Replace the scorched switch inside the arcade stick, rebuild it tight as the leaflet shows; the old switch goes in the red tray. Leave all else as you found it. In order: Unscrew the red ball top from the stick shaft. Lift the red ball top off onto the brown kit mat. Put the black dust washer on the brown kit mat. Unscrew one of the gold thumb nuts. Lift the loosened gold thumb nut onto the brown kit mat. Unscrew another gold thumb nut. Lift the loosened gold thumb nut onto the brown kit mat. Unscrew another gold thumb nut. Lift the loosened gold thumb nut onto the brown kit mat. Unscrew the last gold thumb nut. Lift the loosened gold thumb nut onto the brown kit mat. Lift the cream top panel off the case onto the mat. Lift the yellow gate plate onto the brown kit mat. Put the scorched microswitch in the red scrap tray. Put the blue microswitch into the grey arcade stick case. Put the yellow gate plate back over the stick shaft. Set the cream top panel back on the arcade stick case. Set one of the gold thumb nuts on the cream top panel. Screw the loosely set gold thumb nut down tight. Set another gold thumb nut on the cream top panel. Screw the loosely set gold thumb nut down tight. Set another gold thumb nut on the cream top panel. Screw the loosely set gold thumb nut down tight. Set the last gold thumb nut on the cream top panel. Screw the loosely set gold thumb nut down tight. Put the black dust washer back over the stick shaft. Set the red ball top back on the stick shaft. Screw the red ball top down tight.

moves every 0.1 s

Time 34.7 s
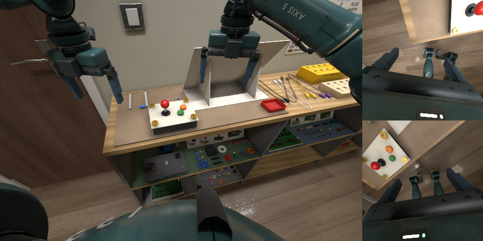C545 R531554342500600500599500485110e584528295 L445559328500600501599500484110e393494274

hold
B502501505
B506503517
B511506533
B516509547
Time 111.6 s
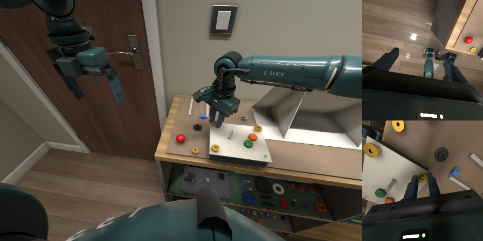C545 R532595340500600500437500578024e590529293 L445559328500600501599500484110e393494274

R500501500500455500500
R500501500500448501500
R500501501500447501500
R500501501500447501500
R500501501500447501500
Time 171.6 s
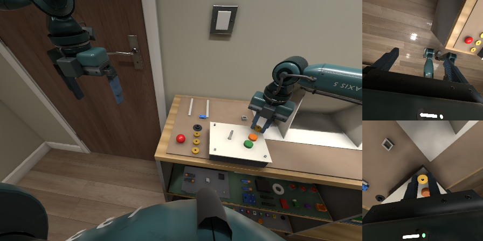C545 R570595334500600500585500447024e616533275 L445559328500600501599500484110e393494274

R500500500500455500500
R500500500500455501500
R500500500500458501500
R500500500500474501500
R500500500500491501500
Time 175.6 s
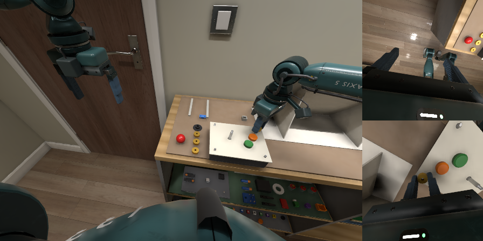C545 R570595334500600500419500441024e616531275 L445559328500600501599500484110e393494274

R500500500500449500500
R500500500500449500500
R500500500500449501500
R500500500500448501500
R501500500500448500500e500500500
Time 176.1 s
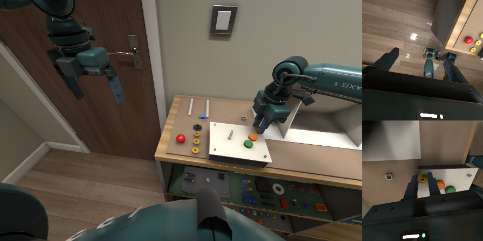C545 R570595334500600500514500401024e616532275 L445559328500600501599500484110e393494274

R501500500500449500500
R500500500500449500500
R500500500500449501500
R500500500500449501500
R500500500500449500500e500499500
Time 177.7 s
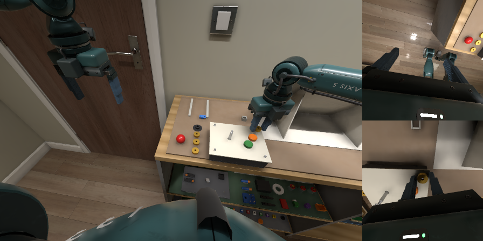C545 R570596334500600500599500511031e616534275 L445559328500600501599500484110e393494274

R500500500500533500500
R500500500500547500500e501496498
R500500500500550500500
R500499500500551499500
R500499500500551499500
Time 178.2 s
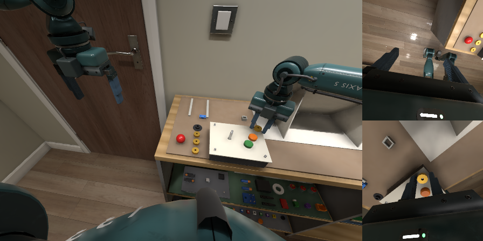C545 R570595334500600500576500435031e616533275 L445559328500600501599500484110e393494274

R500500500500551500500
R500500500500552500500e500495499
R500500500500552500500
R500500500500551500500
R500500500500551499500
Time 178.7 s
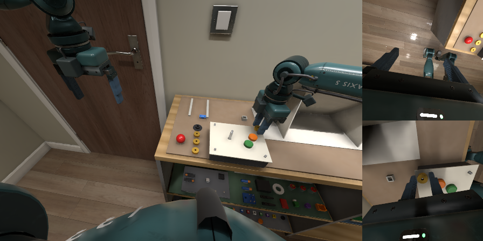C545 R570595334500600500488500401031e616531275 L445559328500600501599500484110e393494274

R500500500500551499500
R500500500500551500500
R500500500500551500500e499494500
R500500500500551500500
R500500500500551500500
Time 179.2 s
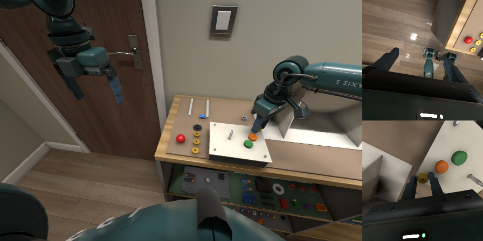C545 R570595334500600500416500446031e616530275 L445559328500600501599500484110e393494274

R500501500500540500500
R500500500500519500500
hold
hold
R500500500500500500489
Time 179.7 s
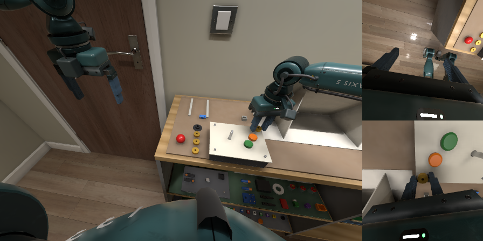C545 R570595334500600500401500489031e616529275 L445559328500600501599500484110e393494274

hold
hold
hold
R500500500500488500500
R500500500500467500494
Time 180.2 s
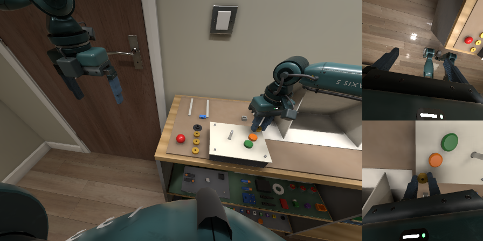C545 R570595334500600500401500487024e616530275 L445559328500600501599500484110e393494274

R500500500500453500500
R500500500500449500500
R500500500500449500500e500500500
R500500500500449500500
R500500500500449500500
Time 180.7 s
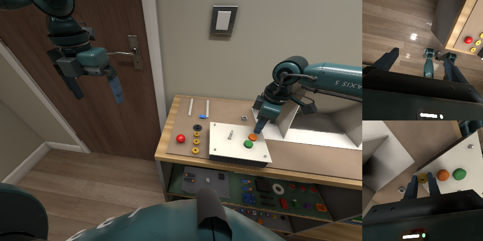C545 R570595334500600500448500415024e616531275 L445559328500600501599500484110e393494274

R500500500500449501500
R500500500500449501500
R500500500500448501500e500500500
R500500500500448500500
R500500500500449500500
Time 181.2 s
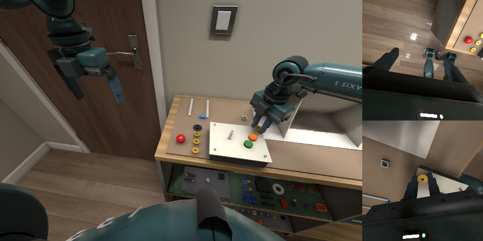C545 R570595334500600500551500414024e616532275 L445559328500600501599500484110e393494274

R500500500500449501500
R500500500500449501500
R500500500500449501500e500500500
R500500500500448501500
R500500500501460500500
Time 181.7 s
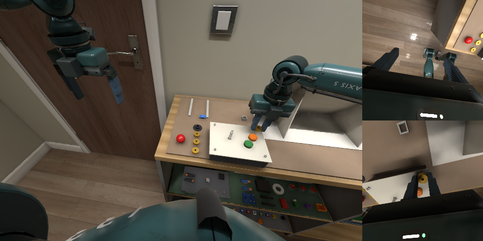C545 R570595334500600500600500495024e616533275 L445559328500600501599500484110e393494274

R500500500501481500500
hold
hold
R500500500500500500514
R500500500500500500507
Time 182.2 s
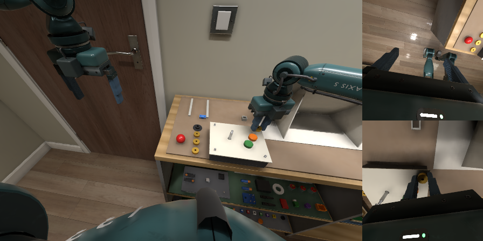C545 R570595334500600500599500511024e616534275 L445559328500600501599500484110e393494274

hold
hold
R500500500500504500500
R500500500500522500500
R500500500500541500500
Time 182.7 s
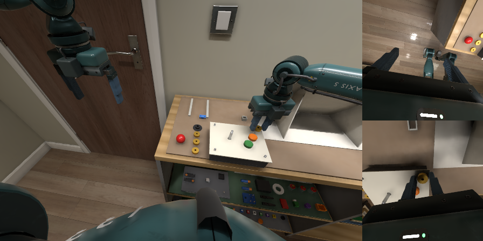C545 R570595334500600500600500497031e616534275 L445559328500600501599500484110e393494274

R500500499500550500500e500495499
R500500499500551500500
R500499500500551500500
R500500501499551500500
R500500501500551500500
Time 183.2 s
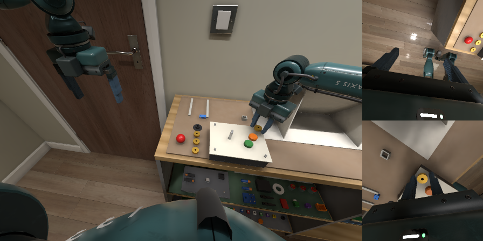C545 R570595334500600500554500416031e616532275 L445559328500600501599500484110e393494274

R500500500500551500500
R500500499500552500500e500497500
R500500500500552499500
R500500500500551499500
R500500500500551500500e499496500
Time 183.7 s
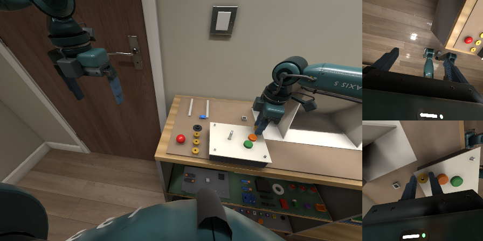C545 R570595334500600500460500408031e616532275 L445559328500600501599500484110e393494274

R500500500500551500500
R500500500500551500500
R500500500500551500500
R500500500500548500500
R500500500500530500500
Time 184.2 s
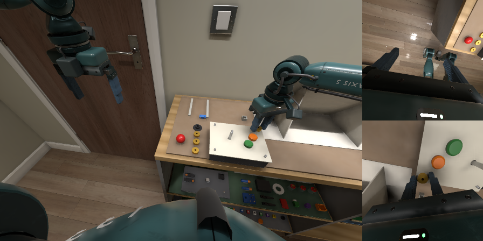C545 R570595334500600500402500480031e616530275 L445559328500600501599500484110e393494274

R500500500500510500500
hold
R500500500500500500489
hold
hold
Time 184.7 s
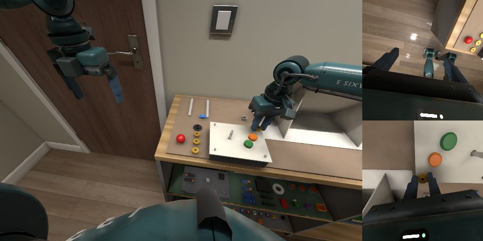C545 R570595334500600500401500489024e616530275 L445559328500600501599500484110e393494274

hold
R500500500500496499500
R500500500500478500494e499498501
R500500500500459500500
R500500500500450500500
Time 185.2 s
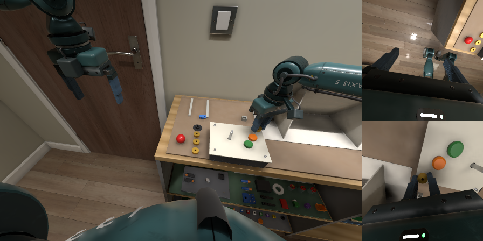C545 R570595334500600500406500467024e616530275 L445559328500600501599500484110e393494274

R500500500500448500500
R500500500500449501500
R500500500500449501500e500500500
R500500500500449500500
R500500500500449500500
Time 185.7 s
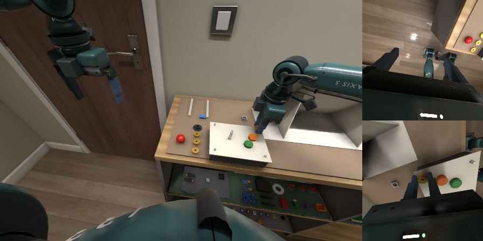C545 R570595334500600500475500403024e616531275 L445559328500600501599500484110e393494274

R500500500500448501500
R500500500500448501500
R500500500500449500500
R500500500500449500500e499499501
R500500500500449500500
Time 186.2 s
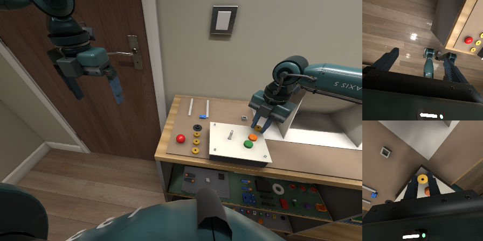C545 R570595334500600500574500432024e616533275 L445559328500600501599500484110e393494274

R500500500500449501500
R500500500500448501500
R500500500500452500500
R500500500500471500500
R500500500500490500500
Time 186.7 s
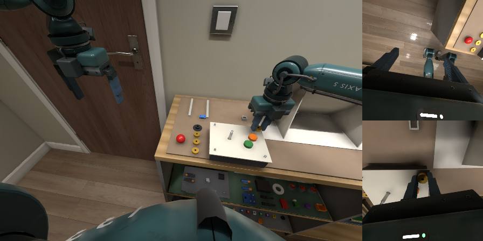C545 R570595334500600500600500510024e616534275 L445559328500600501599500484110e393494274

hold
hold
R501500500500500500515
R501500500500500500507
R500500500
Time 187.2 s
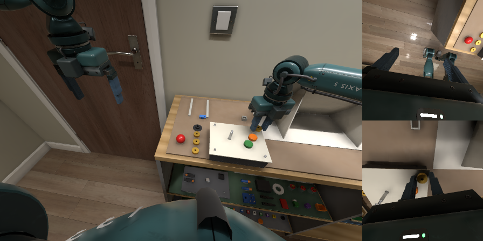C545 R570595334500600500599500511031e616534275 L445559328500600501599500484110e393494274

hold
R500500500500512500500
R500500500500532500500e501496498
R500500500500546500500
R500500500500551500500
